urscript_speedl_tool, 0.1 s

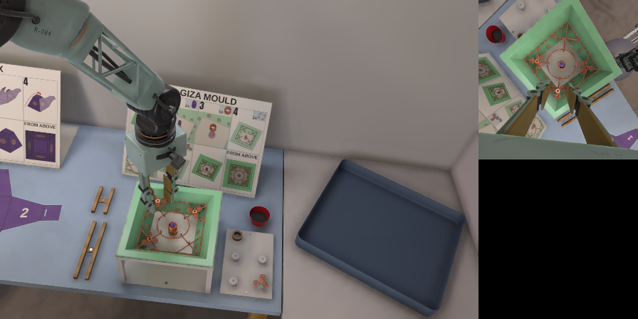R -112 964 725, 1 100 0, -76 0 -65, 43. Camera 1126, 7 73 67, 99 -10 0

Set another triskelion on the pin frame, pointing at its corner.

speedl(in_tool([0.003, 0.000, 0.004, 0.00, 0.00, 0.00]), a=5)
rq_move(196)
